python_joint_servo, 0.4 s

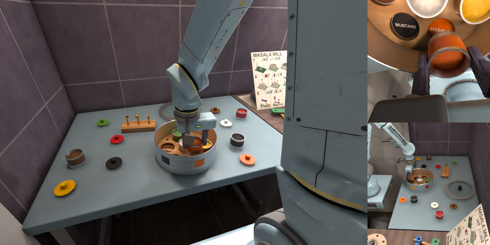R joints -3 12 11 135 -15 39 10, 380 72 89, 0 -1 -100, -5 -100 1, 47. Torso joints 479. Camera 17 188 402, 81 -24 -53, -28 -96 0
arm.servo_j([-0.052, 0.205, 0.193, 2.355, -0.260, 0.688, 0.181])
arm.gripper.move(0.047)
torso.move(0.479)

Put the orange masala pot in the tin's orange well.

arm.servo_j([-0.073, 0.268, 0.180, 2.390, -0.261, 0.575, 0.248])
arm.gripper.move(0.038)
